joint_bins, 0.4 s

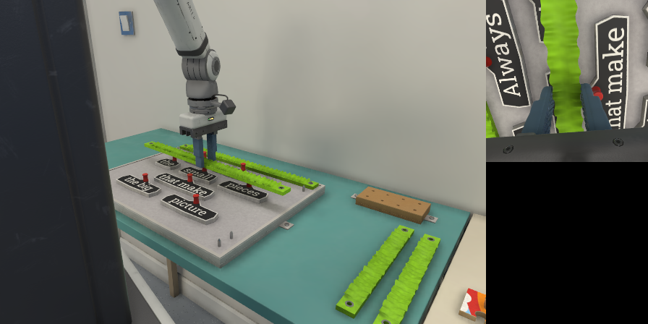R joints 59 31 112 0 36 109, 315 -418 878, 0 -1 -100, -22 98 0, 29. Torso joints 482. Base. Camera -386 -16 1183, 75 -55 -36, -59 -81 0

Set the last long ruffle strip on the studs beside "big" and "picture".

111 99 184 127 100 148 56 128 128 128 128
